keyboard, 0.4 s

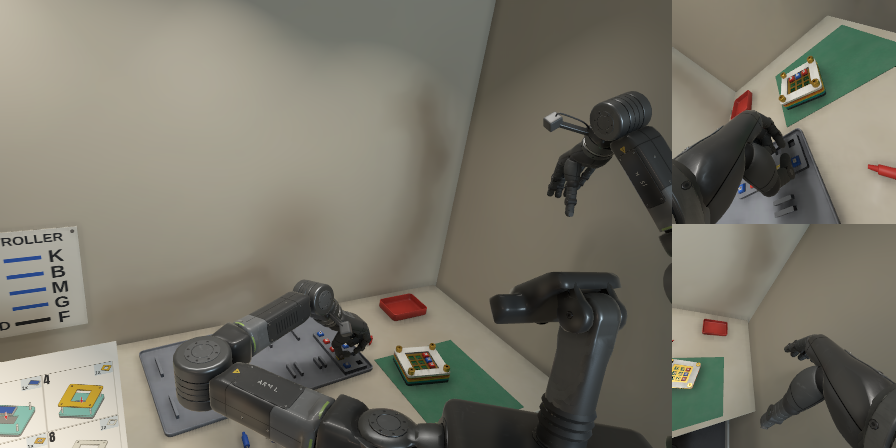R 498 305 944, 0 100 0, 14 0 99, 96, tips 15 -12 123, 21 106 124, 4 106 125, -13 107 122, -28 104 102. L 113 754 964, 6 100 4, -83 7 -56, 2, tips 18 -34 107, 19 -60 108, 6 -43 74, -10 -40 66, -21 -39 59. Base. Camera 1599, 4 39 92, 99 -10 0

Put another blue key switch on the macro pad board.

L> a4 f6 x1
